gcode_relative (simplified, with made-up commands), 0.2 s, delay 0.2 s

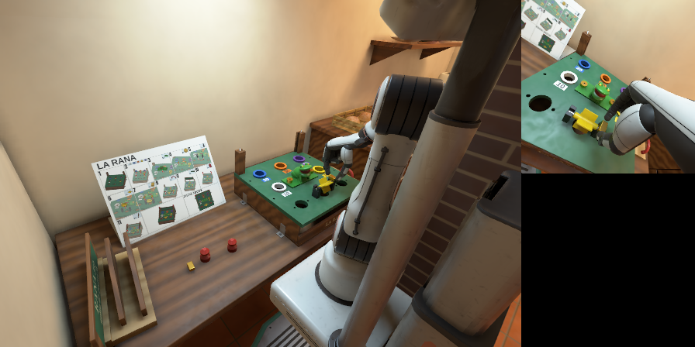R 339 -273 185, 1 3 -100, 100 -3 1, 17, tips 22 38 176, 22 90 178, 9 64 89, -14 61 80, -31 59 72. Base. Camera -142 527 705, 64 -56 -52, -63 -77 5

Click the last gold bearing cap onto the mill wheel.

G91 G1 X26.5 Y22.0 Z15.2 A-0.3 B0.1 C-0.3 S27.8
M100 (thumb) -0.6 0.9 -0.1
M100 (middle) -1.0 -0.9 5.8
M100 (little) -0.2 0.1 0.1
